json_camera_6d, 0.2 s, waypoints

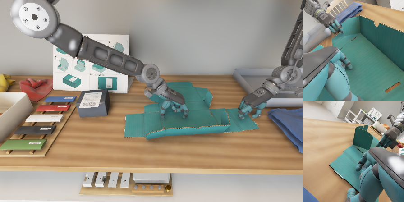R 404 76 725, -13 85 51, -95 4 -31, 28, tips 16 17 106, 16 78 108, 6 43 74, -10 40 66. L 96 66 722, 4 83 55, -100 4 1, 49, tips 12 -2 123, 14 -88 123, 6 -44 75, -10 -40 66. Base. Camera 471, -1 -83 -55
{"right": {"position": [0.404, 0.076, 0.725], "rotation": [0.285, 0.523, -0.803, -0.950, 0.044, -0.308], "gripper": 0.028, "thumb": [0.016, 0.017, 0.106], "index": [0.016, 0.078, 0.108], "middle": [0.006, 0.043, 0.074], "ring": [-0.010, 0.040, 0.066]}, "left": {"position": [0.096, 0.066, 0.722], "rotation": [0.016, 0.553, -0.833, -0.999, 0.040, 0.008], "gripper": 0.049, "thumb": [0.012, -0.002, 0.123], "index": [0.014, -0.088, 0.123], "middle": [0.006, -0.044, 0.075], "ring": [-0.010, -0.040, 0.066]}, "base": [0.000, 0.000, 0.000]}

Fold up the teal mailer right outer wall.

{"right": {"position": [0.390, 0.079, 0.725], "rotation": [0.279, 0.527, -0.803, -0.951, 0.035, -0.308], "gripper": 0.029, "thumb": [0.017, 0.015, 0.107], "index": [0.016, 0.078, 0.108], "middle": [0.006, 0.044, 0.075], "ring": [-0.010, 0.040, 0.064]}, "left": {"position": [0.090, 0.081, 0.730], "rotation": [0.016, 0.549, -0.836, -1.000, 0.016, -0.008], "gripper": 0.034, "thumb": [0.015, -0.015, 0.122], "index": [0.017, -0.067, 0.123], "middle": [0.006, -0.044, 0.075], "ring": [-0.010, -0.040, 0.066]}, "base": [0.000, 0.000, 0.000]}
